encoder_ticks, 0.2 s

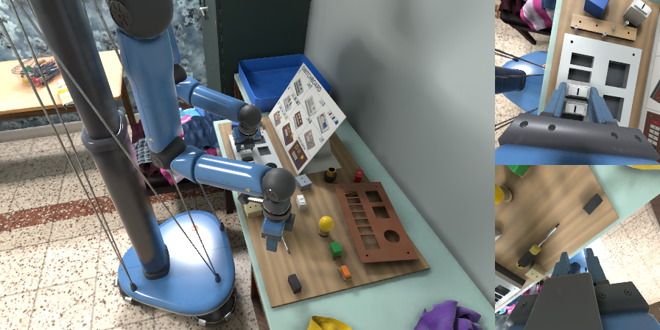R joints 43 -9 112 0 -104 -13, 297 -421 931, 0 0 -100, -50 -86 0, 33. L joints -46 1 87 -17 -105 -47, 331 45 867, 1 40 -92, 100 -1 0, 42. Torso joints 816. Base. Camera 111 -872 1681, 18 70 -69, 97 -24 0
2539,1951,3322,2049,870,1901,33,1527,2062,3036,1856,859,1518,42,816,0,0,2048

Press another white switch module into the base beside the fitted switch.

2535,1954,3322,2048,866,1904,33,1535,2060,3020,1863,878,1514,32,815,0,0,2048
